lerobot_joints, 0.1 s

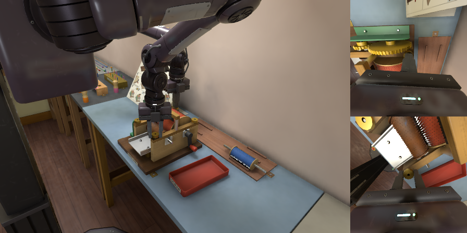R joints 100 16 -129 120 -54 -8 -51, 316 -70 1001, 0 -1 -100, 86 -51 0, 27. L joints 82 16 -101 74 -75 -4 51, 516 61 1013, 0 0 -100, 99 -12 0, 0. Torso joints 914. Base. Camera -41 -610 1444, 55 67 -49, 78 -62 4
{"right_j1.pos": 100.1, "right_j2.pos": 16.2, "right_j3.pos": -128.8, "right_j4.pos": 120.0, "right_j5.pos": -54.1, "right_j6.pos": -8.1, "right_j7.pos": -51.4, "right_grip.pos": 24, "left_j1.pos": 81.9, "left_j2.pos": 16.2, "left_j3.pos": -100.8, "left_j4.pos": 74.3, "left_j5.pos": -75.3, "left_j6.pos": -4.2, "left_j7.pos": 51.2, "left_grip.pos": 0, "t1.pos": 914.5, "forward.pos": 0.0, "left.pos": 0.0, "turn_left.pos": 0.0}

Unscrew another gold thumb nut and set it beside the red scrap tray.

{"right_j1.pos": 100.1, "right_j2.pos": 16.6, "right_j3.pos": -128.6, "right_j4.pos": 119.8, "right_j5.pos": -54.1, "right_j6.pos": -7.7, "right_j7.pos": -77.9, "right_grip.pos": 16, "left_j1.pos": 81.6, "left_j2.pos": 16.1, "left_j3.pos": -101.8, "left_j4.pos": 73.9, "left_j5.pos": -74.3, "left_j6.pos": -4.0, "left_j7.pos": 79.0, "left_grip.pos": 0, "t1.pos": 912.5, "forward.pos": 0.0, "left.pos": 0.0, "turn_left.pos": 0.0}
